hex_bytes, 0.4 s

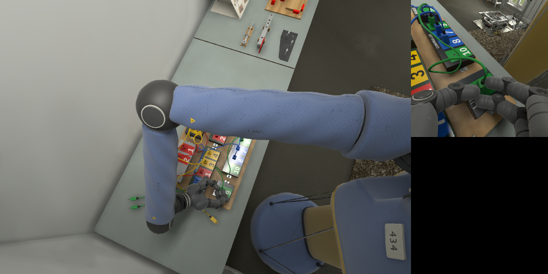R 8 1093 123, 71 64 29, 48 -13 -87, 0, tips 0 -11 157, 15 18 162, -15 4 156. Base. Camera 2005, -5 95 32, 100 5 0

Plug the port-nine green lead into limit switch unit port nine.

80A7FE807800800800D0E8007C07F080084980080083B800800800800
